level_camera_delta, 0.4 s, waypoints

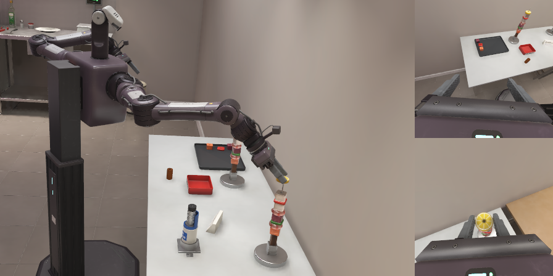R 312 623 1297, 71 69 -14, -19 0 -98, 41. L -347 576 2311, 73 67 -15, -21 0 -98, 110. Base. Camera 950, 4 37 93, 100 -10 0

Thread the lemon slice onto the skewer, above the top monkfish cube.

R503508499500499499498 L499500500500500500500 B500500500
